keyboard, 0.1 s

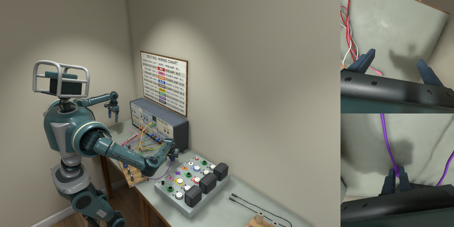R -4 959 1195, 11 92 37, -96 0 28, 11. L -515 821 1584, -15 98 -14, -70 0 72, 98. Base. Camera 1779, -1 44 90, 100 2 0

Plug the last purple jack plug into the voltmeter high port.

R> d2 r18 s2 x10
